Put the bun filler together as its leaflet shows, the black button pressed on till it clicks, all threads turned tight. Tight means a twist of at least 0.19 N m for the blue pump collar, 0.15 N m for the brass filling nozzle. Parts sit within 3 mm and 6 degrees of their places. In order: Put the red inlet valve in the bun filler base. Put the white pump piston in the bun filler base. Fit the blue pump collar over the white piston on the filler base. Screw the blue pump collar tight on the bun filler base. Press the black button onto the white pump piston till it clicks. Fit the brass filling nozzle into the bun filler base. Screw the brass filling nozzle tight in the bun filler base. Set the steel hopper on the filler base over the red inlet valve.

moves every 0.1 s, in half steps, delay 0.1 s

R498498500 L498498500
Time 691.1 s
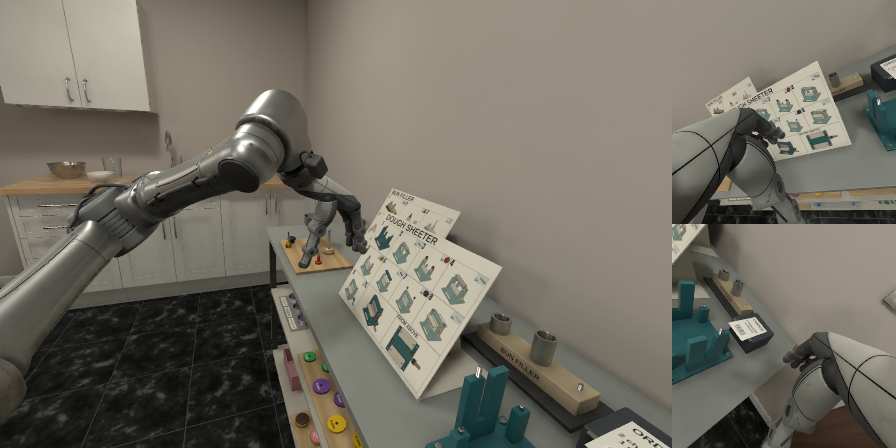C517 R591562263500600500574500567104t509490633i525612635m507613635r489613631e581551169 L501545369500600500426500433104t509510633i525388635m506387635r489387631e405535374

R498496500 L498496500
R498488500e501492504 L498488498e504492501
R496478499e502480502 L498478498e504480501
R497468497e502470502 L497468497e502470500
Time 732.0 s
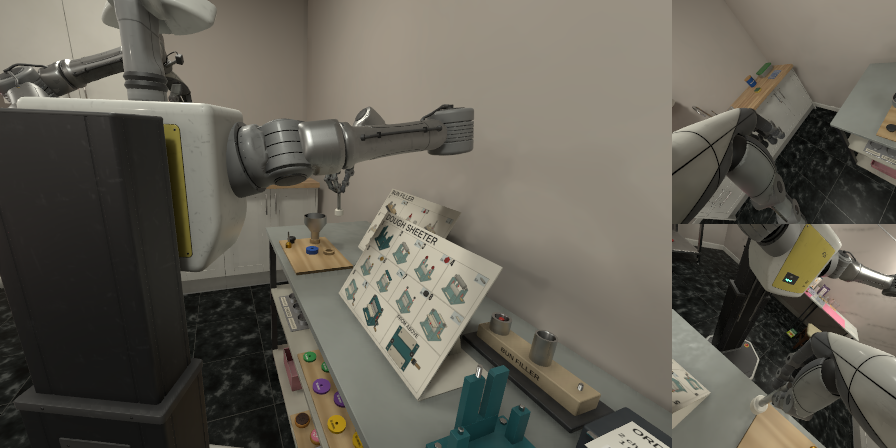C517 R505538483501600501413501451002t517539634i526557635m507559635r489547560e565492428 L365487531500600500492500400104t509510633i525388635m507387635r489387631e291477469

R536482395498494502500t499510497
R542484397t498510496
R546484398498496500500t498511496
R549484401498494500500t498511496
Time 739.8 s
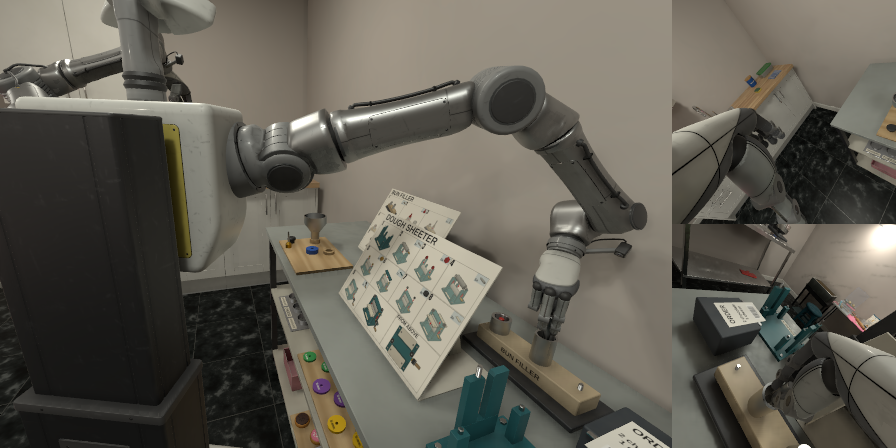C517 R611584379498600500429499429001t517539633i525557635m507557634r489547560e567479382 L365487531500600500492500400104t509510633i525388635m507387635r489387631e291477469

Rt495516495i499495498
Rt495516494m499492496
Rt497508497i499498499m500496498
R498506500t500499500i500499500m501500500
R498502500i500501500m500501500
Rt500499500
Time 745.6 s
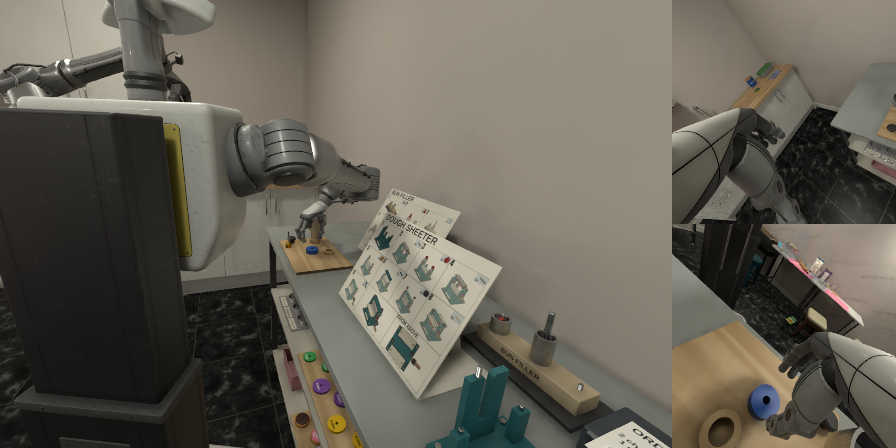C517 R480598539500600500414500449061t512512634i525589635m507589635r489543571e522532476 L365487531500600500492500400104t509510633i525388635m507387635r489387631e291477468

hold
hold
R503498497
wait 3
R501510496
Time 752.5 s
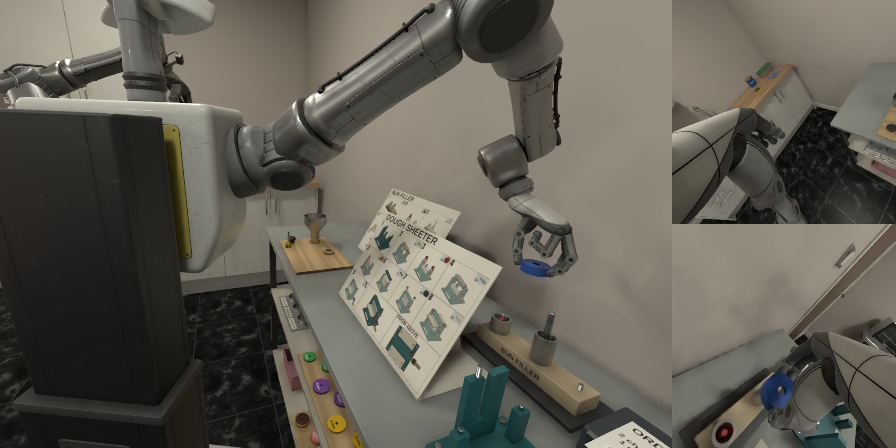C517 R607556390499600500565501424045t513519634i526580635m507581635r489547560e545455355 L365487531500600500492500400104t509510633i525388635m507387635r489387631e291477469

R514488450t501518497
R510500467t501518497
R504508482t501518497
R499510494t501518497
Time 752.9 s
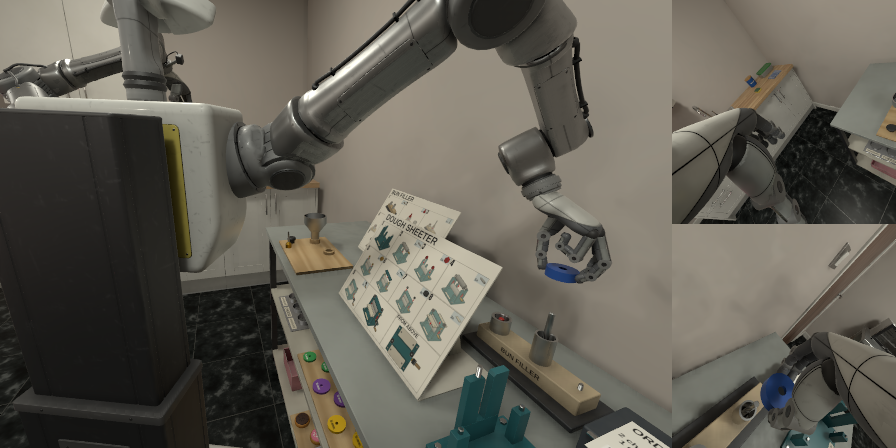C517 R611553379499600500564501423045t513519634i526580635m507581635r489547560e541453351 L365487531500600500492500400104t509510633i525388635m507387635r489387631e291477469

Rt501518497
Rt501518497
Rt501518497
Rt501518497
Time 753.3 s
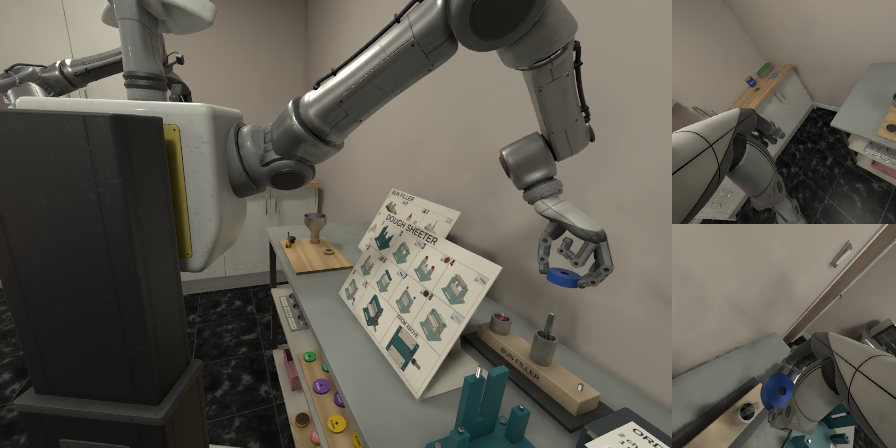C517 R611555378499600500564501424045t513519634i526580635m507581635r489547560e542453352 L365487531500600500492500400104t509510633i525388635m507387635r489387631e291477469

Rt501518497
R498500500t501518497
R498502498t501518497
R498518498500500498500t501518497
R499536496t501518497
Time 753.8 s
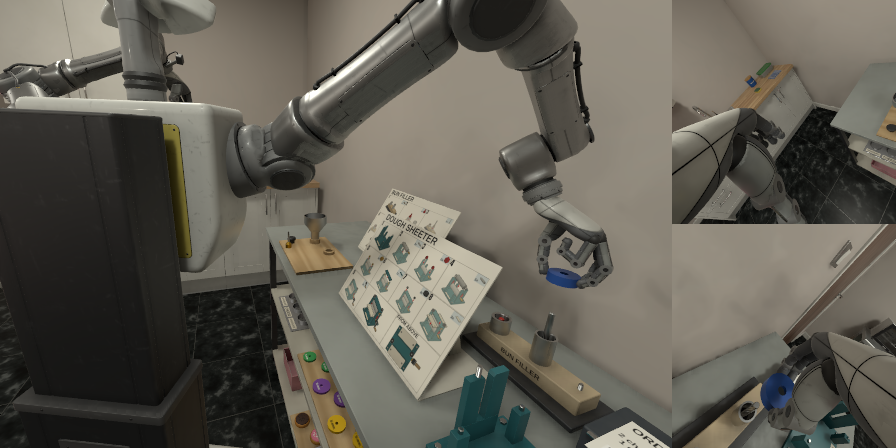C517 R611555378499600500564501423045t513519634i526580635m507581635r489547560e542453352 L365487531500600500492500400104t509510633i525388635m507387635r489387631e291477469

R498554498t501518497
R498562498t501518497e532526522
R498562498t501518497e530526521
R498552498t501518497e526522522
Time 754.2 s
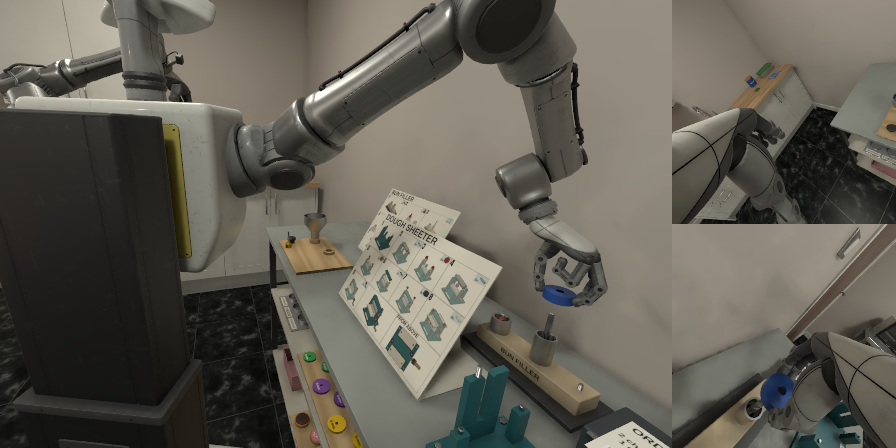C517 R611566378499600500564500423045t513519634i526580635m507581635r489547560e547457355 L365487531500600500492500400104t509510633i525388635m507387635r489387631e291477469

R497536497500500498500t501518497
R497520497t501518497
R496510499t501518497
Rt501518497
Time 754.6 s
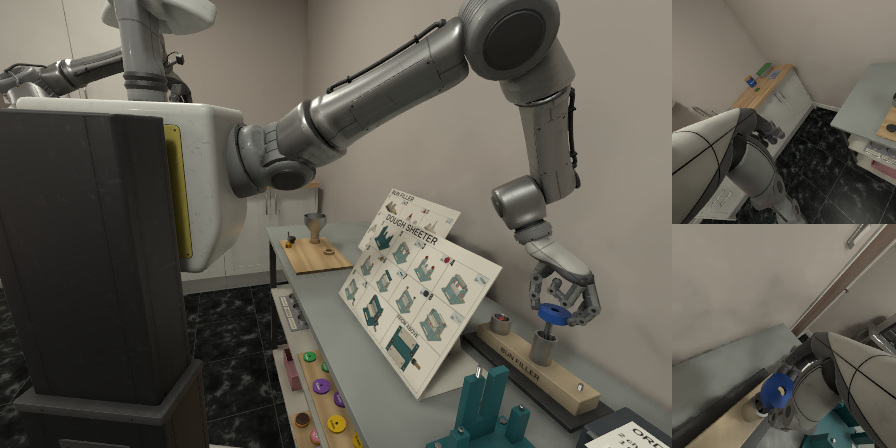C517 R611575378500600500565500424045t513519634i526580635m507581635r489547560e551460359 L365487531500600500492500400104t509510633i525388635m507387635r489387631e291477469

R498498498t501518497
Rt501518497
Rt501518497
Rt501518497i499491499
R498500498t501518497
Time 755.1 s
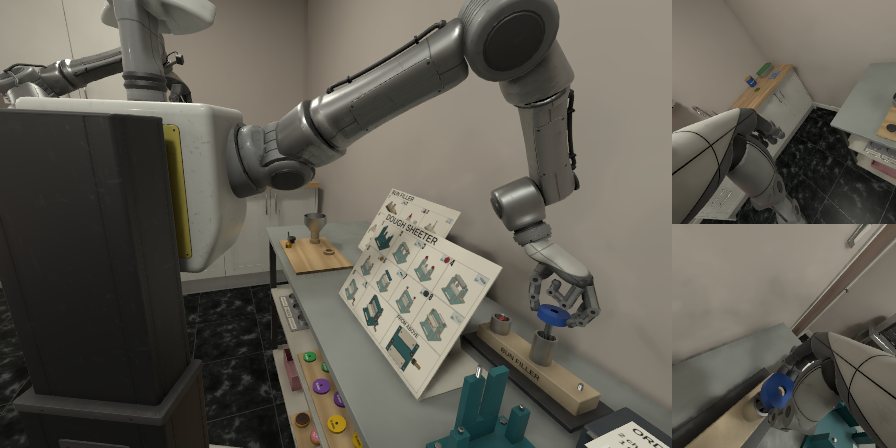C517 R611576378500600500564500424045t513519634i526580635m507581635r489547560e551461360 L365487531500600500492500400104t509510633i525388635m507387635r489387631e291477469

R500502498498500500500t501518497
R500504498t501518496
R500510498t501518496
R498514498t501518496
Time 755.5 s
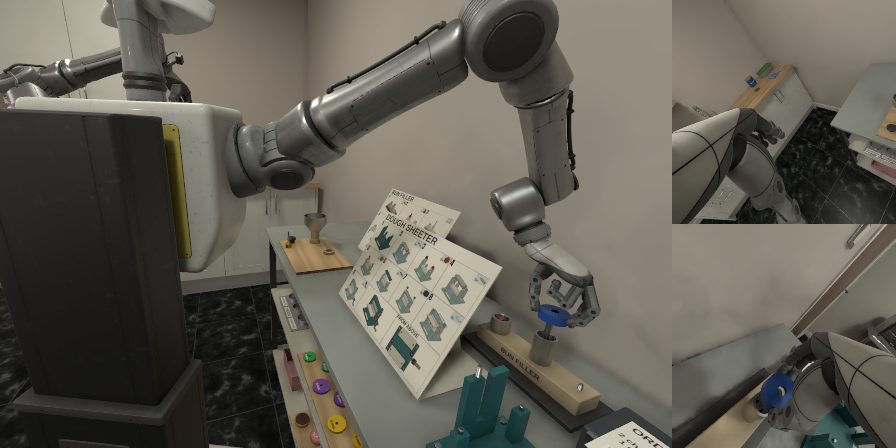C517 R611576378500600500564499424045t513519634i526580636m507581635r489547560e552461360 L365487531500600500492500400104t509510633i525388635m507387635r489387631e291477469

R498498498t501518497
Rt501518497
Rt501518497
Rt501518497
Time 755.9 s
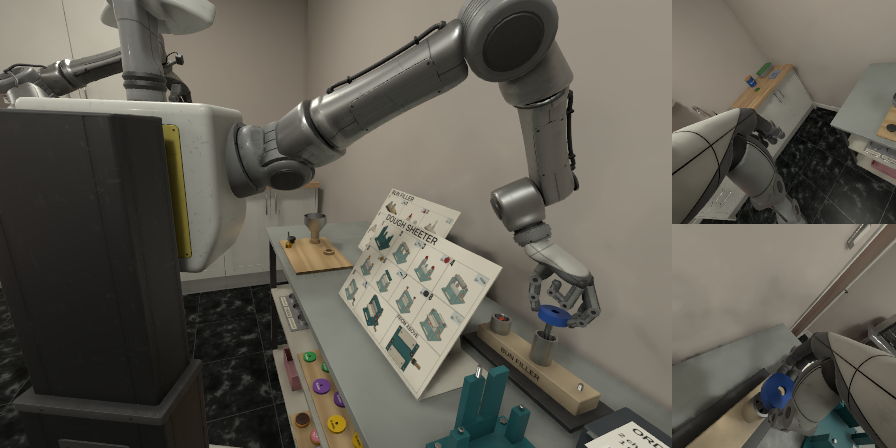C517 R612576378500600500564499424045t514519634i526580636m507581635r489547560e552461360 L365487531500600500492500400104t509510633i525388635m507387635r489387631e291477469

Rt501518497
Rt501518497
Rt501518497
Rt501518497
R496500499502500500500t501518497
R496504499t501518497
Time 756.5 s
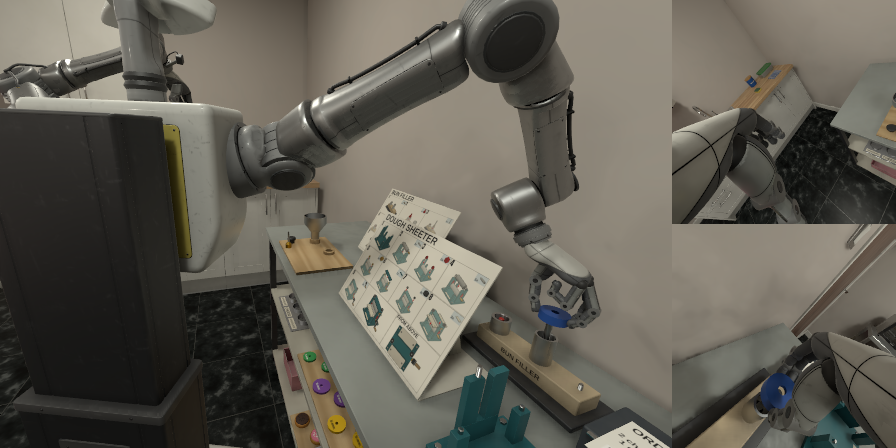C517 R612576378500600499564499424045t514519634i526580636m507581635r489547560e552461360 L365487531500600500492500400104t509510633i525388635m507387635r489387631e291477469

R496510499t501518497
R498512498t501518497
R500498498t501518497
R500496498t501518497
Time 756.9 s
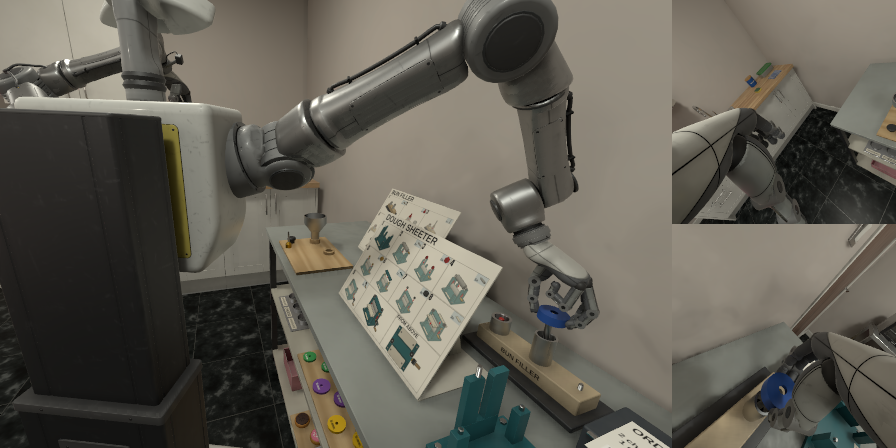C517 R611577378500600500564500424045t514520634i526580636m507581635r489547560e552461361 L364487531500600500492500400104t509510633i525388635m507387635r489387631e291477469

Rt501518497
Rt501518497
Rt501518497
Rt501518497
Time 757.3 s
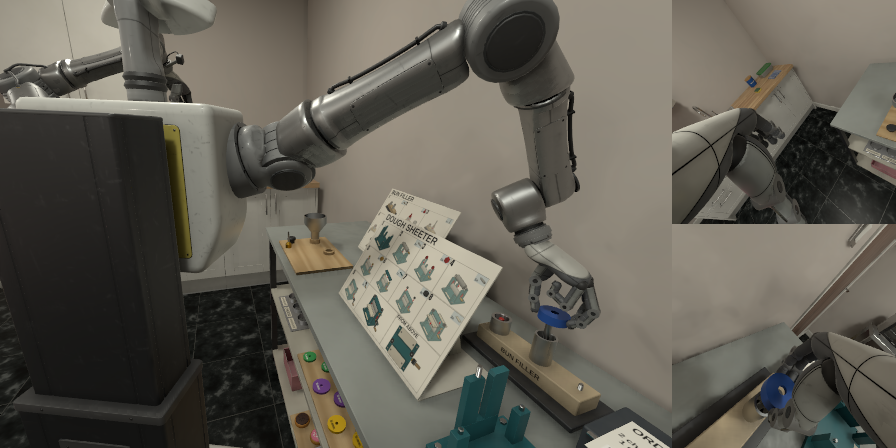C517 R611577378500600500564500424045t514519634i526580636m507581635r489547560e552461360 L365487531500600500492500400104t509510633i525388635m507387635r489387631e291477469

R498492498t501518497
R498474498t501518497
R498456498t501518497
R497448495t501518497
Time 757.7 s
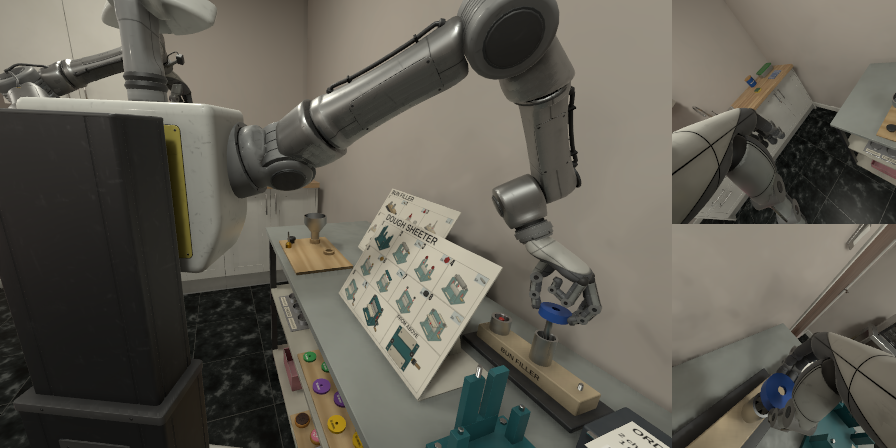C517 R612573378500600500564500424045t513519634i526580636m507581635r489547560e551460359 L365487531500600500492500400104t509510633i525388635m507387635r489387631e291477469

R497448497t501518497
R498448498t501518497
R498450500t501518497e478488479
R498450500t501518497
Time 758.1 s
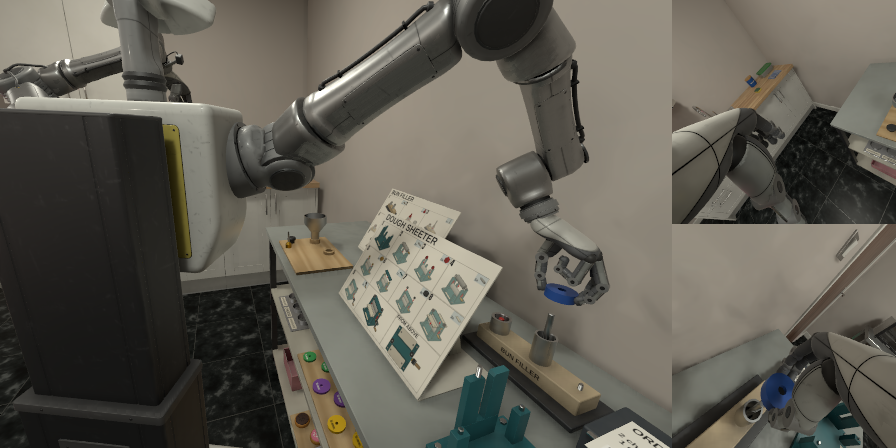C517 R612562378500600500564500424045t513519634i526580636m507581635r489547560e546455355 L365487531500600500492500400104t509510633i525388635m507387635r489387631e291477469

R498456498t501518497
R498472498t501518497
Rt501518497
Rt501518497
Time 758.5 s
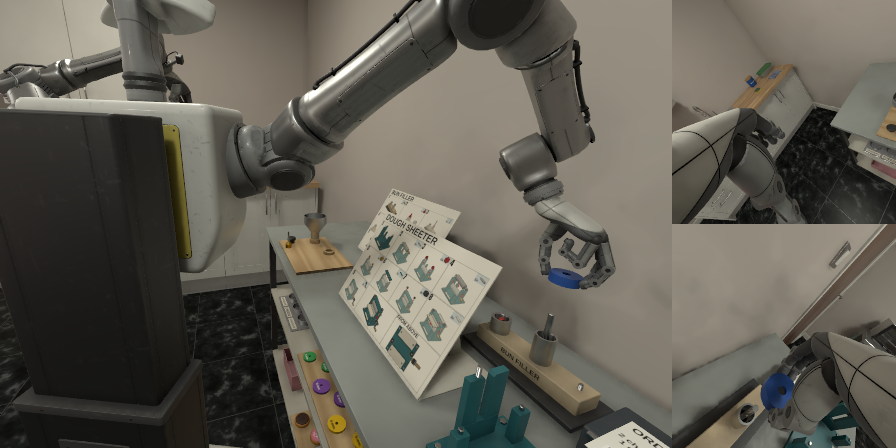C517 R611555378500600500565500424045t513519634i526580636m507581635r489547560e542453352 L365487531500600500492500400104t509510633i525388635m507387635r489387631e291477469

Rt501518497
Rt501518497
R497498497t501518497
R494498499t501518497
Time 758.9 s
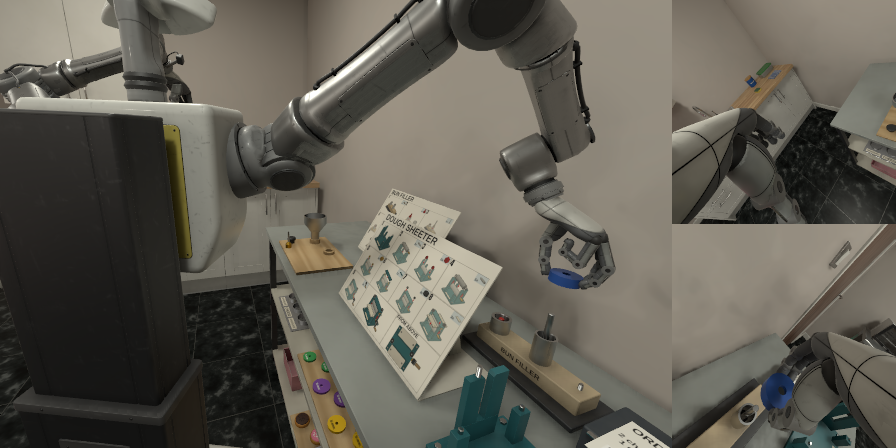C517 R612555378500600500564500424045t513519634i526580636m507581635r489547560e542453352 L365487531500600500492500400104t509510633i525388635m507387635r489387631e291477469

R494498499t501518497
Rt501518497
Rt501518497
Rt501518497
Rt501518497
R496512499t501518497
